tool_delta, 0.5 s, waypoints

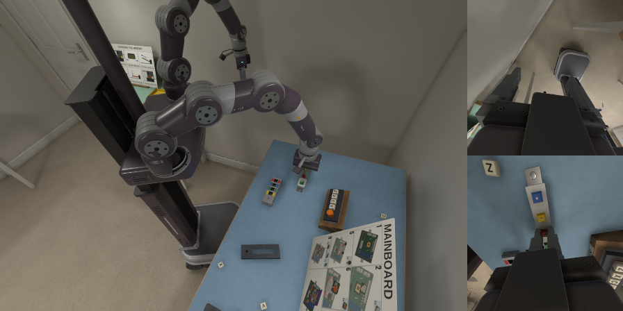R 193 777 553, 1 100 1, 90 0 -44, 13. L -33 598 1072, 0 100 0, 5 0 -100, 94. Base. Camera 805, -10 74 66, 99 13 0

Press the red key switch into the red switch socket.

R493490460500500500487 L500500500500500500500 B500500500
